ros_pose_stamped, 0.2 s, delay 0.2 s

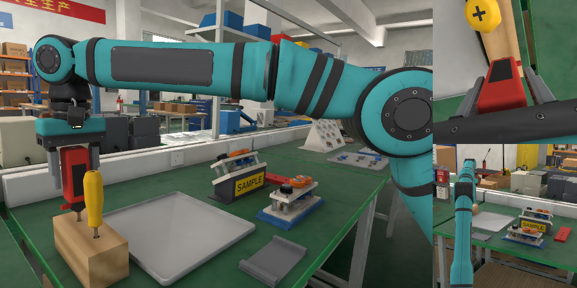R 939 155 163, 0 0 -100, 36 93 -1, 58. Camera 500 513 340, 36 -91 -19, -93 -37 4
pose: {position: {x: 0.9386, y: 0.1553, z: 0.1627}, orientation: {x: -0.185, y: -0.983, z: 0.003, w: 0.001}}
gripper: {position: 0.0584}

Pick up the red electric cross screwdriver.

pose: {position: {x: 0.9388, y: 0.1549, z: 0.1604}, orientation: {x: -0.185, y: -0.983, z: 0.002, w: 0.000}}
gripper: {position: 0.0184}
